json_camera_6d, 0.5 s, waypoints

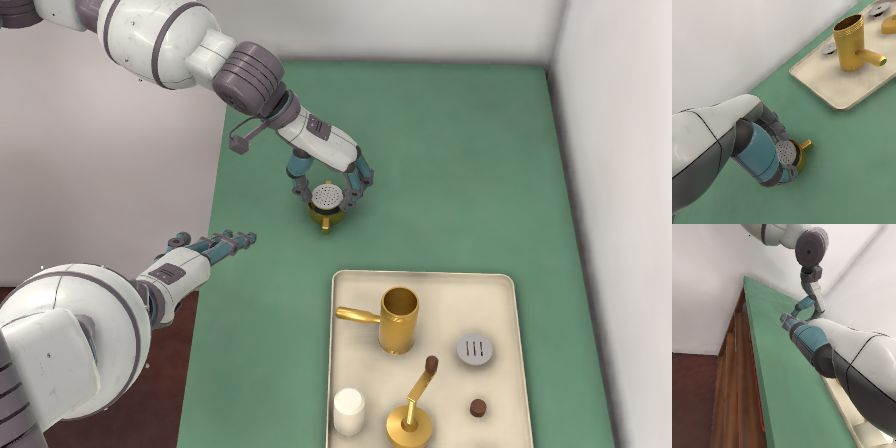R -207 123 1277, 8 51 85, 54 -74 40, 33, tips 73 128 92, 37 174 124, 6 189 126. L -13 -46 1454, 1 62 78, -99 -10 9, 45, tips 21 -23 154, 30 -87 155, 6 -88 153. Base. Camera 1937, 1 -63 -77
{"right": {"position": [-0.207, 0.123, 1.277], "rotation": [-0.838, -0.431, 0.336, 0.540, -0.742, 0.396], "gripper": 0.033, "thumb": [0.073, 0.128, 0.092], "index": [0.037, 0.174, 0.124], "middle": [0.006, 0.189, 0.126]}, "left": {"position": [-0.013, -0.046, 1.454], "rotation": [-0.132, 0.776, -0.617, -0.991, -0.098, 0.090], "gripper": 0.045, "thumb": [0.021, -0.023, 0.154], "index": [0.030, -0.087, 0.155], "middle": [0.006, -0.088, 0.153]}, "base": [0.000, 0.000, 0.000]}

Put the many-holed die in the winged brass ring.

{"right": {"position": [-0.206, 0.123, 1.277], "rotation": [-0.838, -0.431, 0.336, 0.541, -0.742, 0.397], "gripper": 0.033, "thumb": [0.073, 0.128, 0.092], "index": [0.038, 0.177, 0.119], "middle": [0.006, 0.189, 0.126]}, "left": {"position": [-0.011, -0.043, 1.457], "rotation": [-0.132, 0.774, -0.619, -0.991, -0.103, 0.083], "gripper": 0.030, "thumb": [0.022, -0.033, 0.152], "index": [0.030, -0.081, 0.154], "middle": [0.006, -0.086, 0.154]}, "base": [0.000, 0.000, 0.000]}
